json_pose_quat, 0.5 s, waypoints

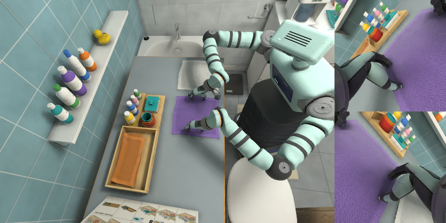R 584 -82 822, 0 0 -100, 93 -36 0, 55, tips 12 5 105, 18 72 106, 3 73 105. L 651 99 821, 0 0 -100, -93 36 0, 55, tips 13 -5 105, 18 -73 105, 4 -73 105. Base. Camera 780 454 1693, -1 -50 -86, -97 21 -11
{"right": {"position": [0.584, -0.082, 0.822], "rotation": [0.002, 0.824, 0.567, 0.001], "gripper": 0.055, "thumb": [0.012, 0.005, 0.105], "index": [0.018, 0.072, 0.106], "middle": [0.003, 0.073, 0.105]}, "left": {"position": [0.651, 0.099, 0.821], "rotation": [0.000, 0.568, -0.823, 0.001], "gripper": 0.055, "thumb": [0.013, -0.005, 0.105], "index": [0.018, -0.073, 0.105], "middle": [0.004, -0.073, 0.105]}, "base": [0.000, 0.000, 0.000]}

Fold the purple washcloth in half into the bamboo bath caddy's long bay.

{"right": {"position": [0.586, -0.082, 0.815], "rotation": [0.004, 0.822, 0.569, 0.002], "thumb": [0.013, 0.005, 0.104], "index": [0.018, 0.073, 0.106]}, "left": {"position": [0.654, 0.097, 0.817], "rotation": [-0.002, 0.567, -0.824, 0.004], "gripper": 0.056}}
